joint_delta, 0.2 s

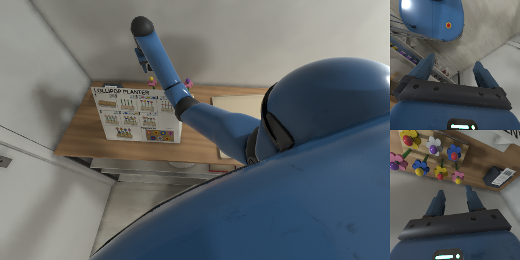R joints 0 49 79 -4 -108 8, 727 -229 299, 34 -6 -94, 17 99 0, 50. L joints -1 -52 143 0 -92 1, 137 215 44, 0 0 -100, 0 100 0, 94. Torso joints 685. Base. Camera 85 -38 794, 41 -29 -87, -58 -82 0

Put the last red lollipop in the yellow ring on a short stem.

done
